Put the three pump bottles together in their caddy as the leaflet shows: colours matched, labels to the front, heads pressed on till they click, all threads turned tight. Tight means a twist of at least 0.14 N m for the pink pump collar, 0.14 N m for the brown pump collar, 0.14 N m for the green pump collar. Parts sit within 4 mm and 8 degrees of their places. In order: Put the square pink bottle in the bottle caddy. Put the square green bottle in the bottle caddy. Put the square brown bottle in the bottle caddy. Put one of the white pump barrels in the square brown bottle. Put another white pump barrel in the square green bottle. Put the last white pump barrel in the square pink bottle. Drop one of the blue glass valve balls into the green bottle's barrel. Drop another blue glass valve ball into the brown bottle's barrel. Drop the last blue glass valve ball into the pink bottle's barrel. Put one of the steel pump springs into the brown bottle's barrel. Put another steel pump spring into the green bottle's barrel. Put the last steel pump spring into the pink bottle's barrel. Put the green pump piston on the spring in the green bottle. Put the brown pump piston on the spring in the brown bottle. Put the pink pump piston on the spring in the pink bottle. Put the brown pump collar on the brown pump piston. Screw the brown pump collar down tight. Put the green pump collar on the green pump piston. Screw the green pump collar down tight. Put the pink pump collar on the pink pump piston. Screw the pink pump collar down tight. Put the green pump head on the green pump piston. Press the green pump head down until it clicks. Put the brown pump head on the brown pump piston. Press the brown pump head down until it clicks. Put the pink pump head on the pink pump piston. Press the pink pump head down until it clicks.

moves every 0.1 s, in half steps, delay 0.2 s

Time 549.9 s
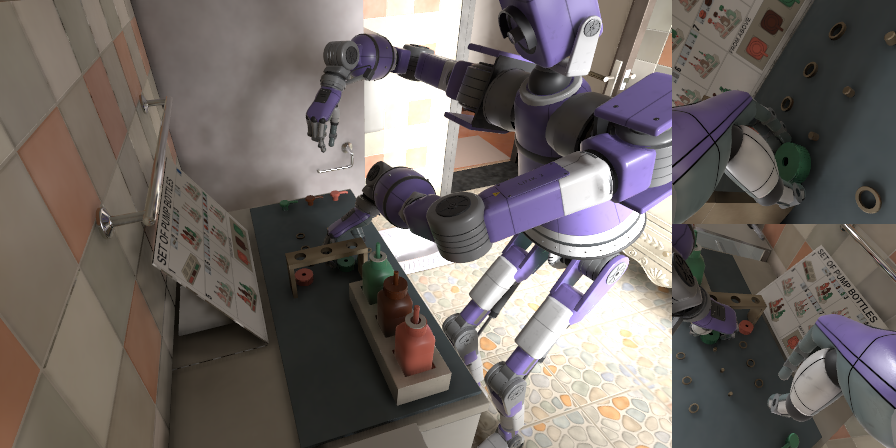C535 R491607494500600500445500416010t515529624i515565625m506543574r490540565e557575562 L501661442504595469599500511050t515486624i523421626m506421625r490459566e550600390

Lt500496500i500506500m500505500
Lt500496500m500505500
Lt500501500i500501499m500505500
Lt501494499i500505499m500502499
Lt501483497i499509498m500505498r500500498
Lt502479495i499510498m500506497r500500497
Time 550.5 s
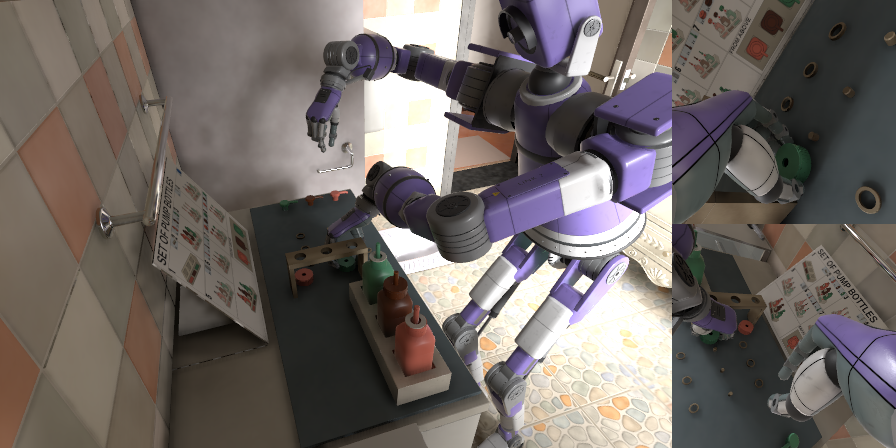C535 R491607494500600500445500416010t515529624i515565625m506543574r490540565e557575562 L501661442504595469599500511039t515482625i524427626m506429626r490459566e550600390

Lm500507498
Lt502480496i498512498m500508498r500500497
L501492503t502480496m500509498r500500497
L500482504m500509497e502506501
L498478508t502479495m500509497r500500497e503508502
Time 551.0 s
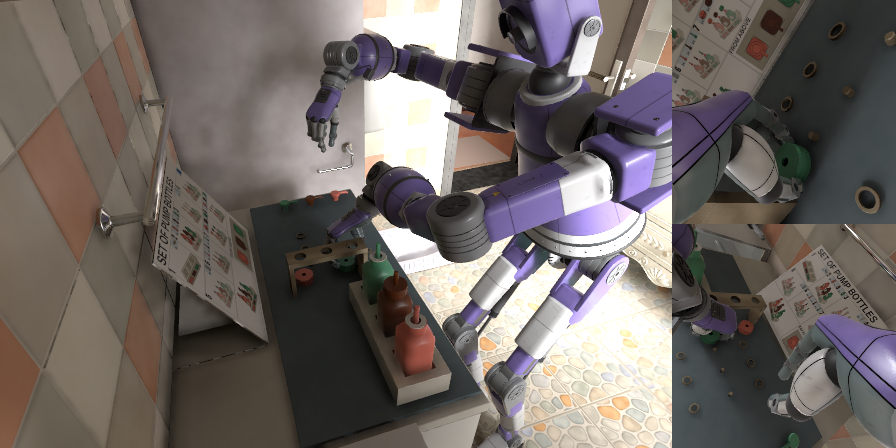C535 R491607494500600500445500416010t515529624i515565625m506543574r490540565e557575562 L501661442504595469599500511036t515480624i524428625m506429625r490459563e550600390

L499480509t502478495i499513497e502508504
L499478509m500509497r500499497e501504505
L499478506t502477495e501504503
L498474503m499510497
L500468500t502476494r499499499
